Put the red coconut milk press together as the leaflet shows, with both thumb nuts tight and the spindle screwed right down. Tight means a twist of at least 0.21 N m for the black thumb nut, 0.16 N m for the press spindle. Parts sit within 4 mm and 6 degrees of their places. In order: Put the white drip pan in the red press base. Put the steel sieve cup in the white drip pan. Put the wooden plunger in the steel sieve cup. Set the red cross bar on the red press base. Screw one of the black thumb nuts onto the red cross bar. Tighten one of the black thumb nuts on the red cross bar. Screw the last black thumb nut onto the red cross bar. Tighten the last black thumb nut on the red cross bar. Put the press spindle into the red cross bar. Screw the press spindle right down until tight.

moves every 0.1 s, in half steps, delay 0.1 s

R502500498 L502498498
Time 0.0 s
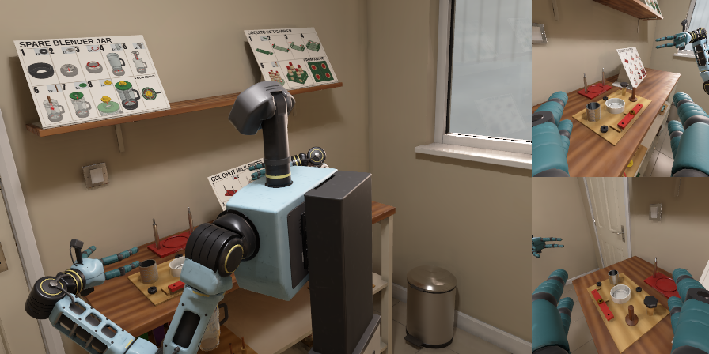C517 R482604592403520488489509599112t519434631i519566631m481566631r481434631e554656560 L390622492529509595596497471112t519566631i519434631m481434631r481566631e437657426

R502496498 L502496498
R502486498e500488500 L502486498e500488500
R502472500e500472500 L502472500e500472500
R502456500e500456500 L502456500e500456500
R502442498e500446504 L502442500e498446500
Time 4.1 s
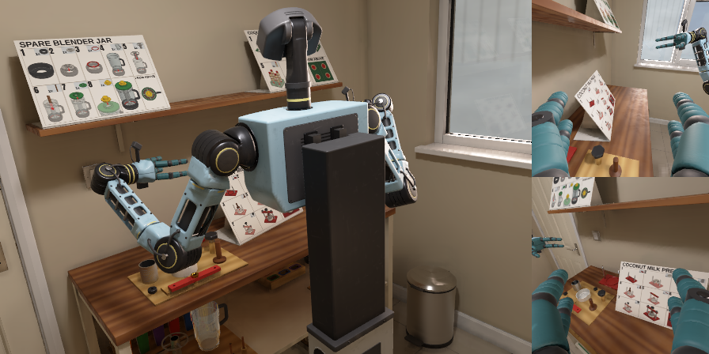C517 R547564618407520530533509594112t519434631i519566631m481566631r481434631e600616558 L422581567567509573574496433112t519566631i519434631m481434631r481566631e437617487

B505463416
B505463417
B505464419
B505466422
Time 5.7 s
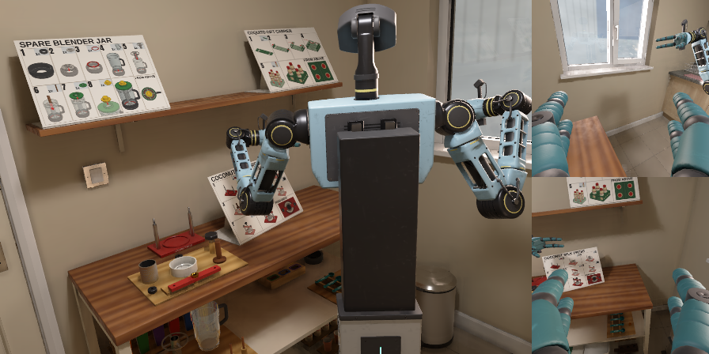C517 R650564600444520580583509555112t519434631i519566631m481566631r481434631e655616522 L519581636598509518518496402112t519566631i519434631m481434631r481566631e482617564

hold
hold
hold
L477512488500494502500
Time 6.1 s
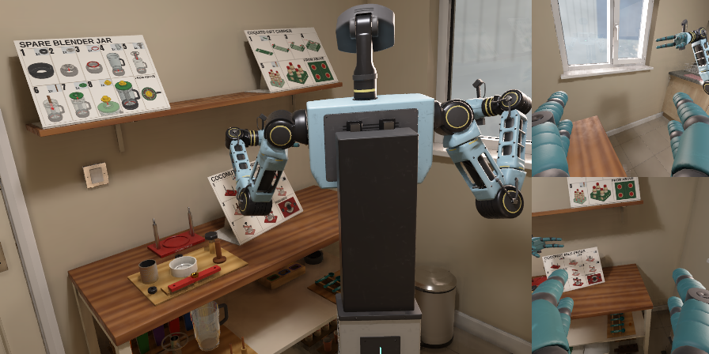C517 R649564601444520580583509555112t519434631i519566631m481566631r481434631e655616522 L518581636598509518518496402112t519566631i519434631m481434631r481566631e482617564

L452526476500486504500
L419544462499476508500
L398556452497468510500
L381564445495460512500
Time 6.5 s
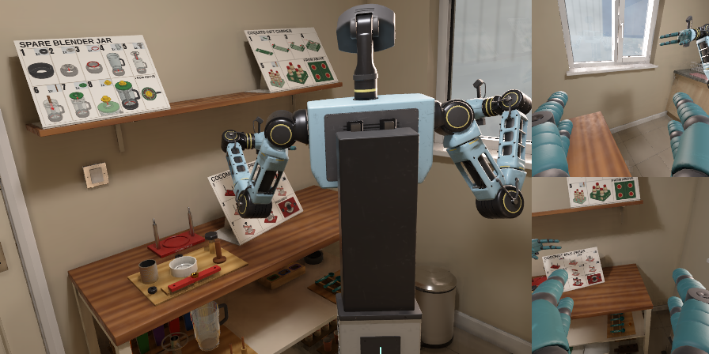C517 R649564601444520580583509555112t519434631i519566631m481566631r481434631e655616522 L512585633596511524525497403112t519566631i519434631m481434631r481566631e481618558

L373568442493456515500e505508405
L371570442491450517500
L369570442491446519500
L371570442489442519500
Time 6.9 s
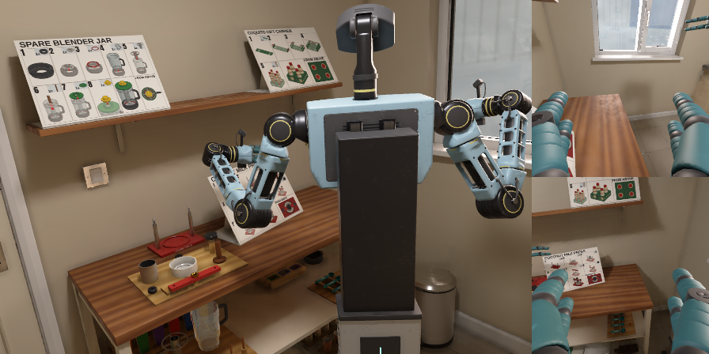C517 R649564600444520580583509555112t519434631i519566631m481566631r481434631e655616522 L492595626587518546547497412112t519566631i519434631m481434631r481566631e480620543

L371572440485440519500
L373574440483436517500
L375576437481432517500
L379576435479428516500e556500442
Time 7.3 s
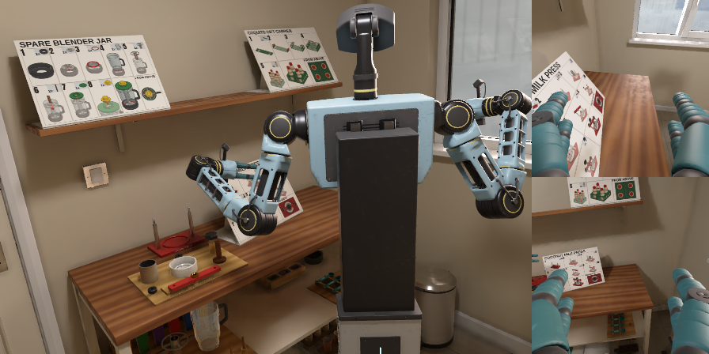C517 R649564600444520580583509555112t519434631i519566631m481566631r481434631e655616522 L471607618566529569573497432112t519566631i519434631m481434631r481566631e484619529

L381580433475424514500
L386584430473420512500
L390586428471416510500
L396590426470414506500e578500476
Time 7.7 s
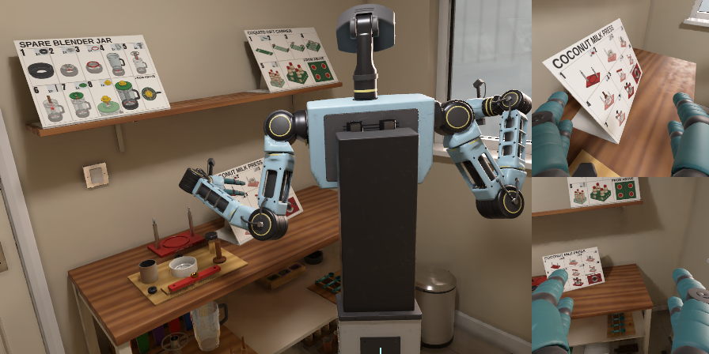C517 R649564600444520580583509555112t519434631i519566631m481566631r481434631e655616522 L451620608531543585594498466112t519566631i519434631m481434631r481566631e493619520

L400594423470412502500e575502490
L406596421470414500500e568504503
L410598419470416496500e555506514
L410598419471422494500e538508521
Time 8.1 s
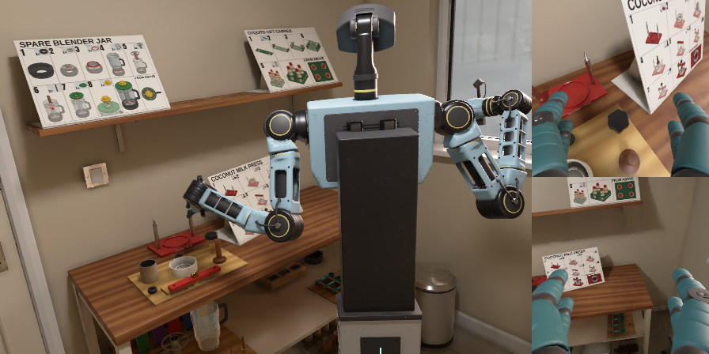C517 R649564600444520580583509555112t519434631i519566631m481566631r481434631e655616522 L433635597490556582599498513112t519566631i519434631m481434631r481566631e504619517

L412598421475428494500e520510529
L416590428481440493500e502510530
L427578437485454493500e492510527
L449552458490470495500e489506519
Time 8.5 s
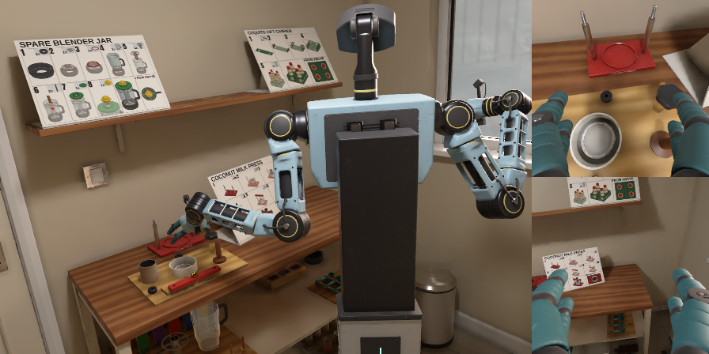C517 R649564600444520580583509555112t519434631i519566631m481566631r481434631e655616522 L418650584463567564586499550112t519566631i519434631m481434631r481566631e508621520

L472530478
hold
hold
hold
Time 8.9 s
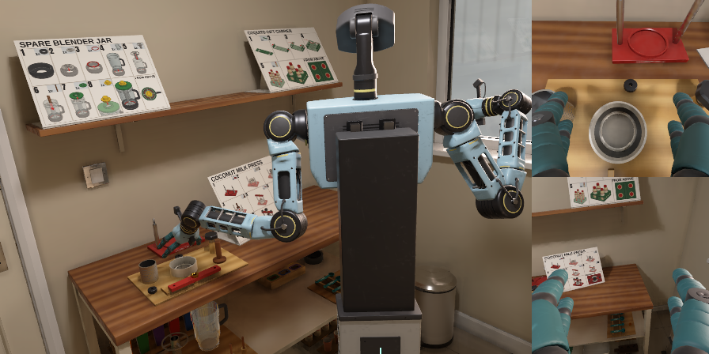C517 R649564600444520580583509555112t519434631i519566631m481566631r481434631e655616522 L411657579457571556579499561112t519566631i519434631m481434631r481566631e507621523

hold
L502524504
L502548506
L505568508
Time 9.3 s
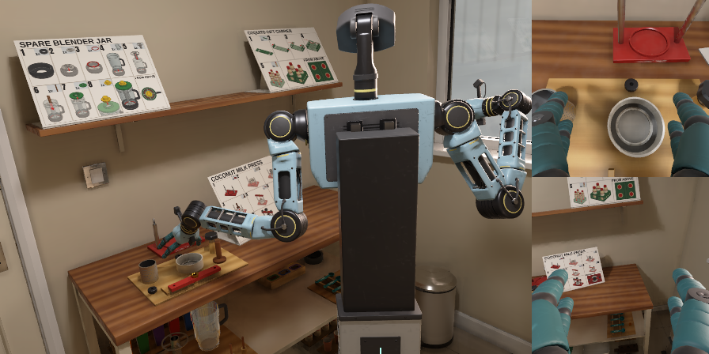C517 R649564600444520580583509555112t519434631i519566631m481566631r481434631e655616522 L411658579457571556579500561112t519566631i519434631m481434631r481566631e507622523

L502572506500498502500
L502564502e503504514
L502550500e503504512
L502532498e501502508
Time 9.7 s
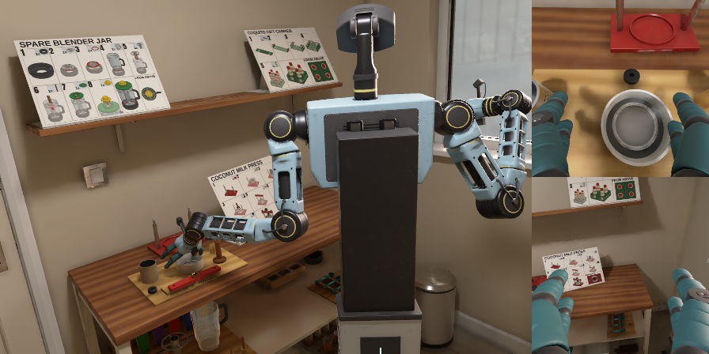C517 R649564600444520580583509555112t519434631i519566631m481566631r481434631e655616522 L412668580456570556579500562112t519566631i519434631m481434631r481566631e507622524

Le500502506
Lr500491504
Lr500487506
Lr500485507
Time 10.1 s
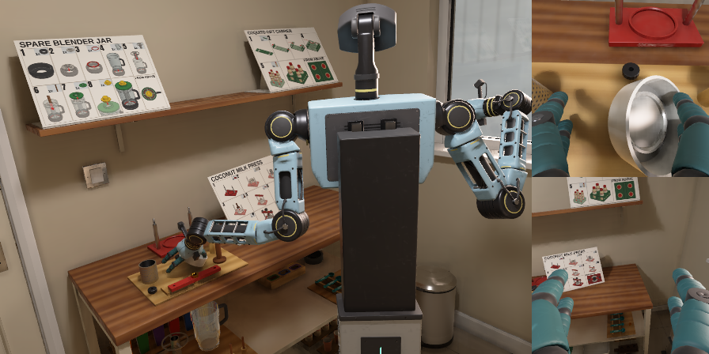C517 R650564600444520580583509555112t519434631i519566631m481566631r481434631e655616522 L413672580457570556578498562112t519566631i519434631m481434631r481576626e507622525

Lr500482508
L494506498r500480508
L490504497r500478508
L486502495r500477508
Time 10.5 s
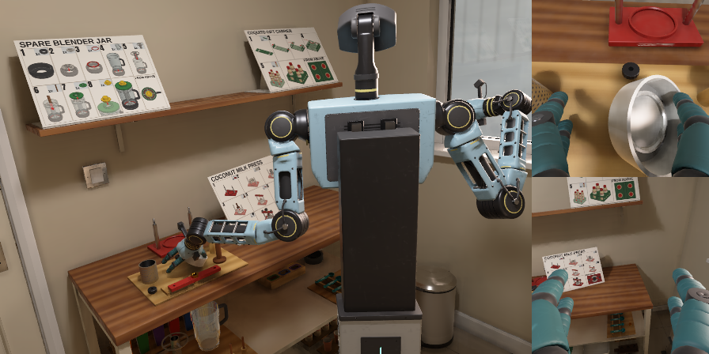C517 R650564600444520580583509555112t519434631i519566631m481566631r481434631e655616522 L413672580457570557578498562112t519566631i519434631m481434631r481575627e507622525

L481502493r500478507
L484492495
L488482495r500494502
L492472497r500499501
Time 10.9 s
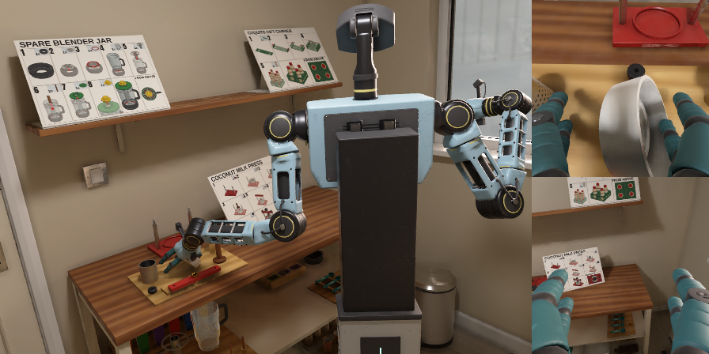C517 R649564600444520580583509555112t519434631i519566631m481566631r481434631e655616522 L410672579456571556578499562112t519566631i519434631m481434631r481555634e506622525

L494464496r500503500
L496468498r500506498
L498480500r500508498
Lr500510497
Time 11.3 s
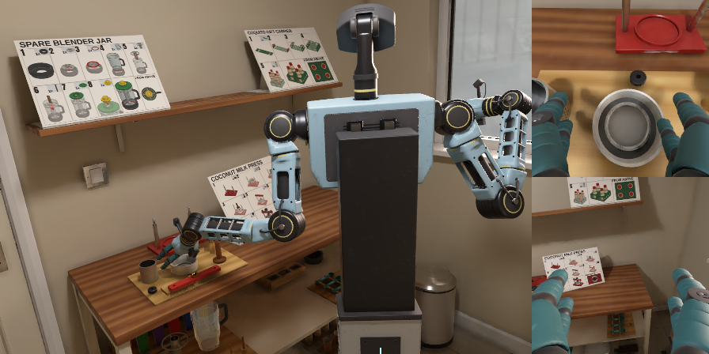C517 R649564600444520580583509555112t519434631i519566631m481566631r481434631e655616522 L409667579456571555578500562112t519566631i519434631m481434631r481555635e505622524

L500496500r500508497
Lr500506498
hold
L500500502r500502499
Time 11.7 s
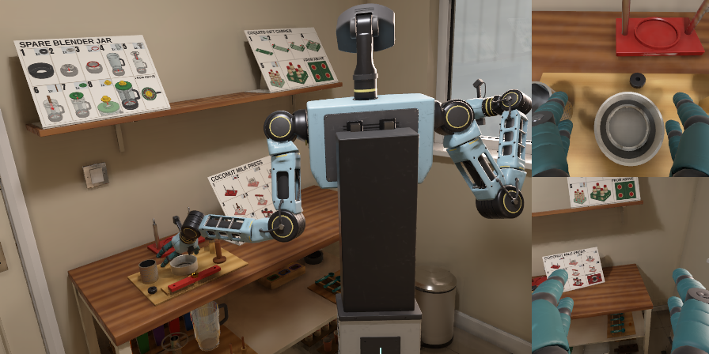C517 R649564600444520580583509555112t519434631i519566631m481566631r481434631e655616522 L409666579456571555578500562112t519566631i519434631m481434631r481564632e505622524

L505506512
L510512521
L511522519
L509532513e505504516
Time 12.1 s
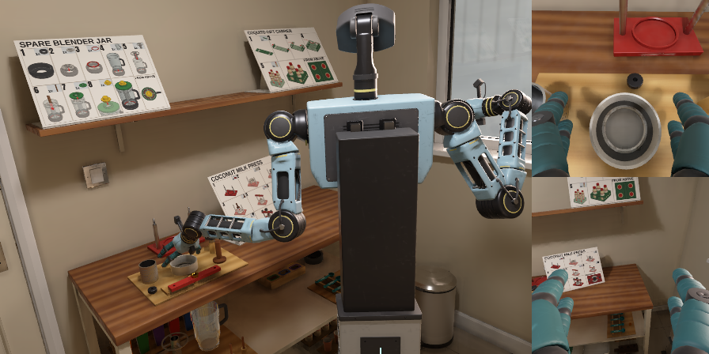C517 R649564600444520580583509555112t519434631i519566631m481566631r481434631e655616522 L410667581456571555578500562112t519566631i519434631m481434631r481566631e506622524

L504536506e501504512
L502532502e499504510
L500522500
hold
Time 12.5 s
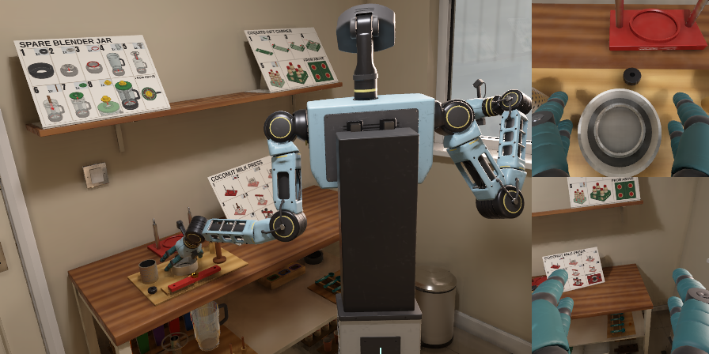C517 R649564600444520580583509555112t519434631i519566631m481566631r481434631e655616522 L411672582456570556578500562112t519566631i519434631m481434631r481566631e506623526

hold
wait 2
Lm500503500r500497500
Lm500508502r500491502
Lm500508502r500491502
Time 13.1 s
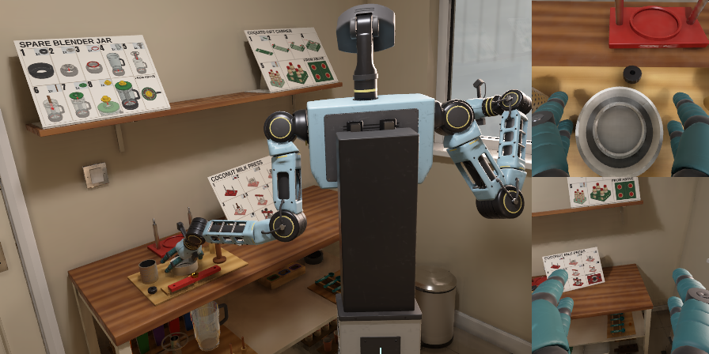C517 R649564600444520580583509555112t519434631i519566631m481566631r481434631e655616522 L411673582456571555578500562112t519566631i519434631m481435631r481565631e506623527

Lm500509502r500490502
Lm500508501r500492501
Lr500493500
Lm500506500r500493500
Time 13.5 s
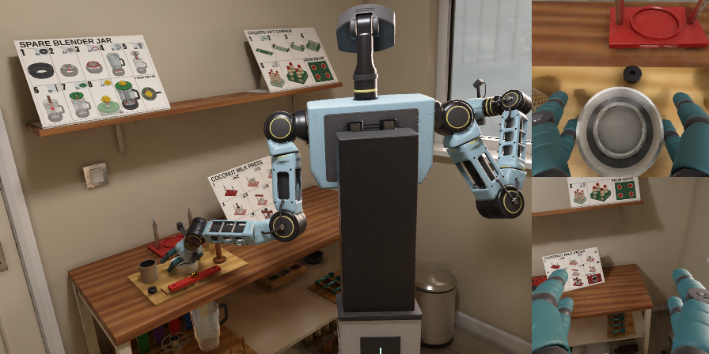C517 R649564600444520580583509555112t519434631i519566631m481566631r481434631e655616522 L411673582456571555578500562112t519566631i519434631m481444633r481554633e506623527

Lm500507500r500492500
Lm500508501r500489501
Lm500508501r500486501
Lr500483501
Lr500482501
Lm500509501r500484501
hold
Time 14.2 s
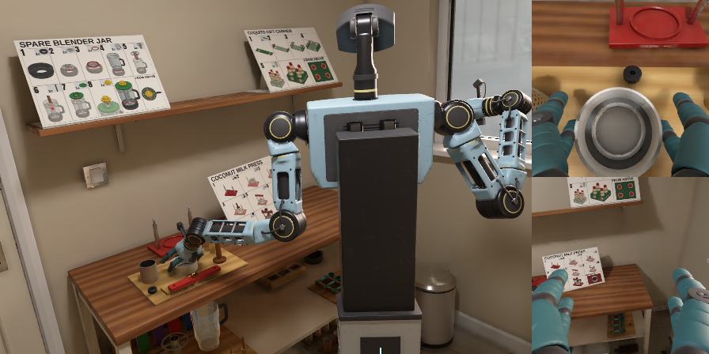C517 R649564600444520580583509555112t519434631i519566631m481566631r481434631e655616522 L411673582456571555578500562112t519566631i519434631m481443632r481551632e506623527

L500486500
L498462504
L491434519500504500500
L481408544500506500500e469502512
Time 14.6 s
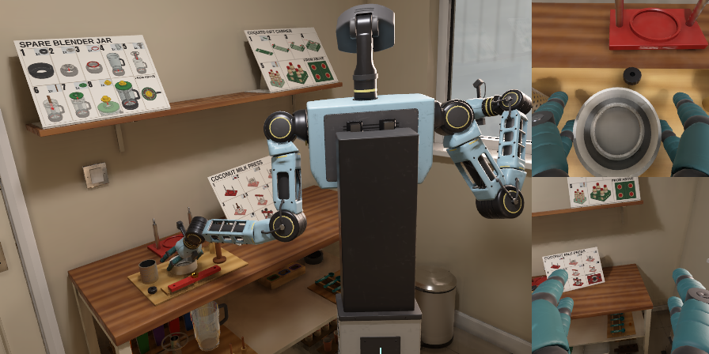C517 R649564600444520580583509555112t519434631i519566631m481566631r481434631e655616522 L411671582456571555578500562112t519566631i519434631m481443631r481550633e506623526

L471394566500512500500e444502526
L462390585500514500500e425502536
L457392594500516500500e409496541
L455394598500516500500e401490548
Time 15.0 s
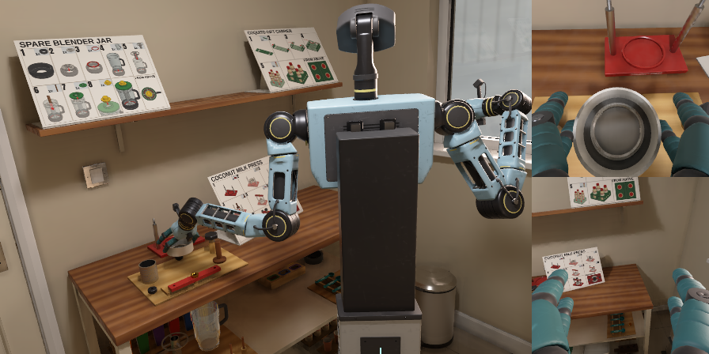C517 R649564600444520580583509555112t519434631i519566631m481566631r481434631e655616522 L407656591459571558582500558112t519566631i519434631m481442631r481550633e499623529

L459400595500516500500e404482552
L462410585500514500500e414478551
L471430566
L483456539
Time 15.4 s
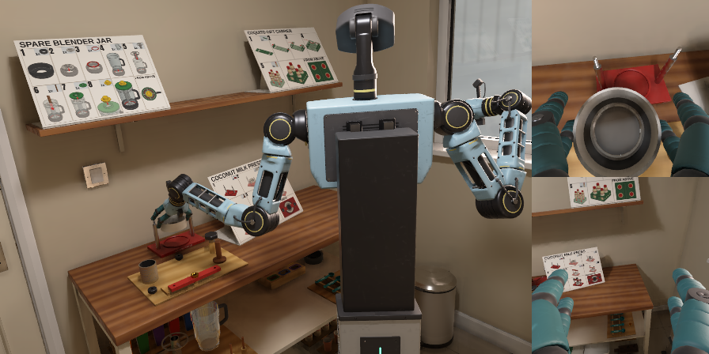C517 R649564600444520580583509555112t519434631i519566631m481566631r481434631e655616522 L401640607464571561586500551112t519566631i519434631m481442631r481550633e485621537

L493480517500502500500
hold
L502496498
hold
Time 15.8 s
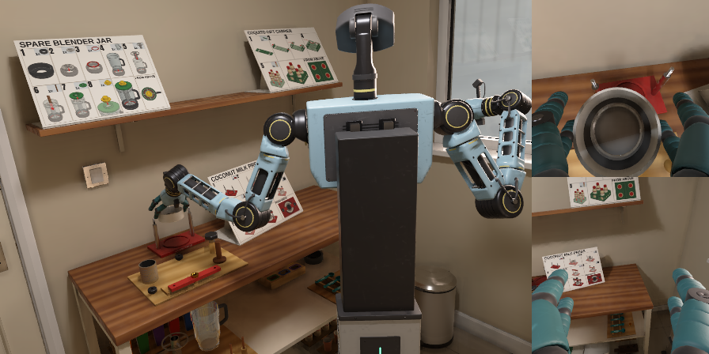C517 R649564601444520580583509555112t519434631i519566631m481566631r481434631e655616522 L398635612466571561587500549112t519566631i519434631m481442631r481550633e479619541

L500498502
L494498527
L486498557
L480498586
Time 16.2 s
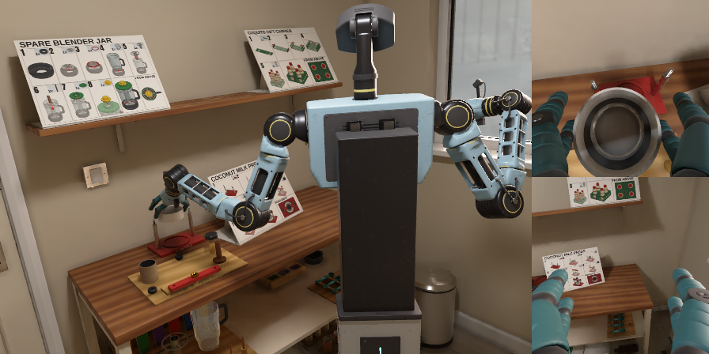C517 R649564600444520580583509555112t519434631i519566631m481566631r481434631e655616522 L398635613466571561587500549112t519566631i519434631m481442631r481550633e479619541

L476500602e450474550
L474508606502500500500e446468548
L475522598e447464538
L483552567e468476525
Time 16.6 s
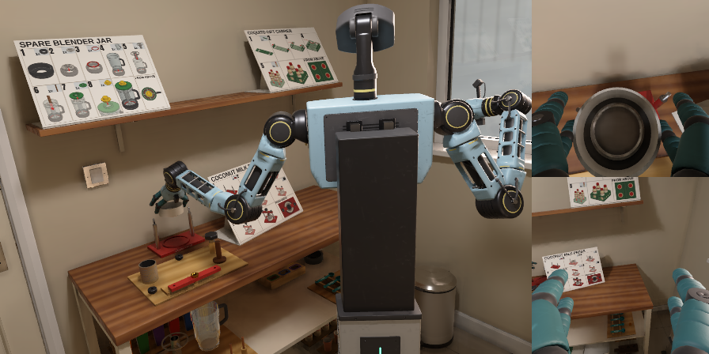C517 R649564601444520580583509555112t519434631i519566631m481566631r481434631e655616522 L395635629466571561587500549112t519566631i519434631m481442631r481550633e472615549

L493582535e491492513
L499604510e507504508
L502614500e513508509
L504616498e511506513
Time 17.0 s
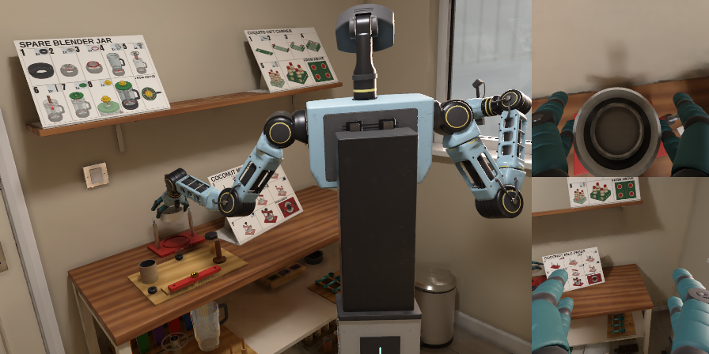C517 R649564601444520580583509555112t519434631i519566631m481566631r481434631e655616522 L392646638466571562587500549112t519566631i519434631m481442631r481550633e468612553

L504612496e507502517
L504592496e503500518
L508572497t499505498m500510502r500487501
L506546498
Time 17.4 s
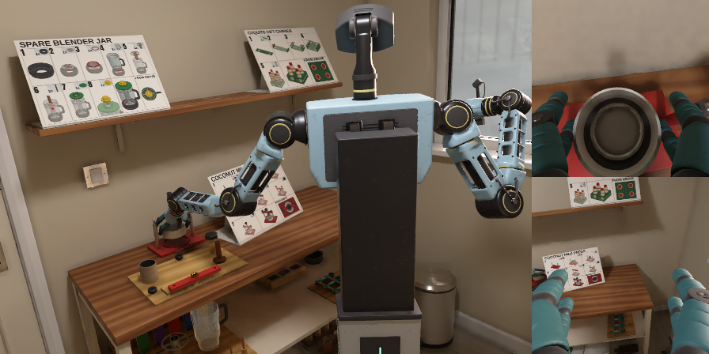C517 R649564600444520580583509555112t519434631i519566631m481566631r481434631e655616522 L392664637466571562587499549112t519563632i519434631m481442631r481550633e469613555

L508530497
L508518497
hold
L506504500
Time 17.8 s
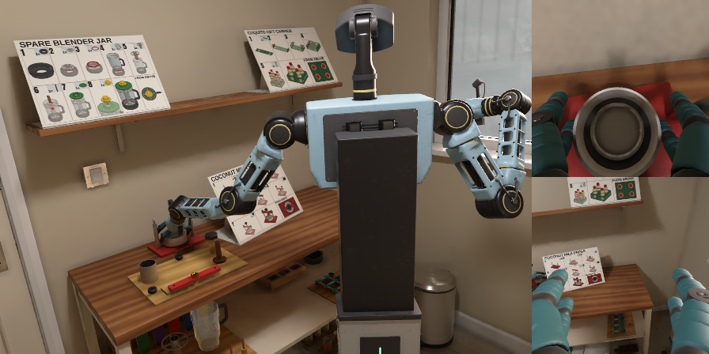C517 R649564600444520580583509555112t519434631i519566631m481566631r481434631e655616522 L392670637466570562587499549112t519563632i519434631m481442631r481550633e469612557

hold
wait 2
Lt500499500m500496500r500505500
Lt500499500m500497501
Lt500501500r500504501
